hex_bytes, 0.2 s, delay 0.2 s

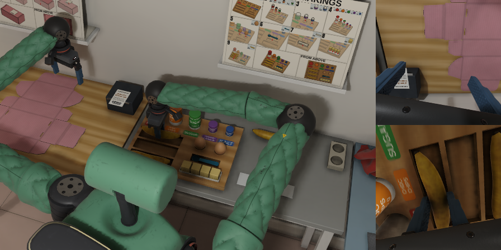R -102 1298 1177, 0 100 0, -31 0 -95, 30. L -446 1115 1298, 0 100 0, -85 0 52, 110. Camera 1359, 0 73 68, 100 -1 0

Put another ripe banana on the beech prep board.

80E80184C8007F282CC3D7FD7FE800800800801000
